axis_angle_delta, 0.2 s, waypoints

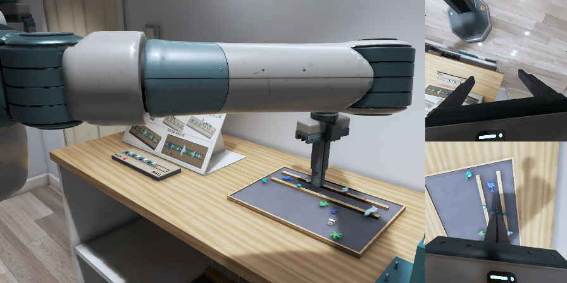R 587 -553 37, 0 0 -100, 73 -68 0, 2. L 503 284 303, 0 0 -100, 0 100 0, 128. Base. Camera -302 -592 456, 88 32 -34, 34 -94 -1

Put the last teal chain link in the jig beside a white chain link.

right position: -2.0 8.2 2.7; rotation: 0.03 0.69 0.72 0.5; gripper: 0.0
left position: -0.1 0.0 0.0; rotation: -0.65 -0.76 -0.09 0.1
base: 0.0 0.1 0.0
